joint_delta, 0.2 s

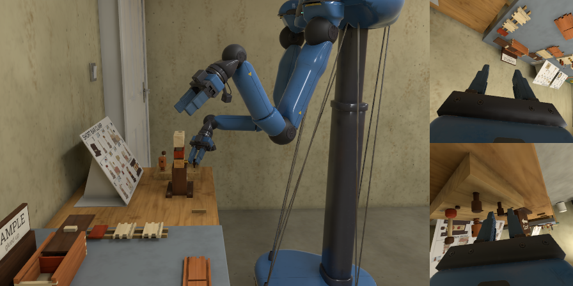R joints 6 2 89 44 -73 -72, 528 -111 64, 36 64 -68, -87 50 0, 27. L joints 30 21 127 0 -97 0, 543 484 387, 66 39 -64, -50 87 1, 52. Torso joints 685. Base. Camera 499 1584 540, -4 -97 -23, -100 4 0

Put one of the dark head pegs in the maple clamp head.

R500500499500500500476 B500500500
